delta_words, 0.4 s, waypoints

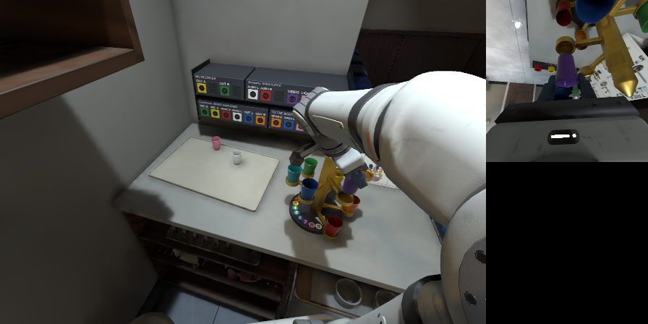R 273 360 388, 61 79 8, -13 0 99, 43. Base. Head -6 39. Camera 621, 0 63 77, 100 0 0

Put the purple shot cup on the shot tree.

R down 24 away 1 tipleft 1 close 5 B500500500
